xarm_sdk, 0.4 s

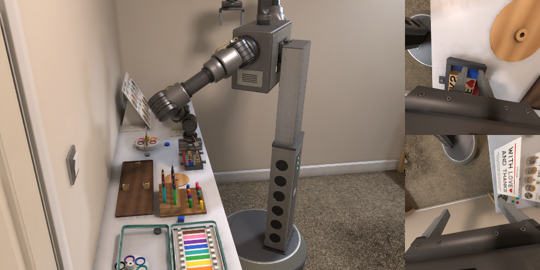R 342 -352 1389, 0 0 -100, 84 54 0, 110. L 290 294 818, 0 0 -100, 84 54 0, 24. Base. Camera -449 1698 1706, 39 -82 -42, -90 -43 -1
right.set_servo_cartesian([342.5, -351.8, 1389.2, -179.9, 0.2, 122.4])
right.set_gripper_position(850)
left.set_servo_cartesian([289.5, 294.5, 817.9, 179.9, -0.2, 122.5])
left.set_gripper_position(183)
base.move(0.0, 0.0, 0.0)

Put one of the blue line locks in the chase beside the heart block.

right.set_servo_cartesian([342.6, -351.9, 1389.1, -179.9, 0.2, 122.4])
left.set_servo_cartesian([288.6, 294.1, 808.4, 179.8, -0.1, 122.5])
left.set_gripper_position(0)
base.move(0.1, 0.1, 0.0)
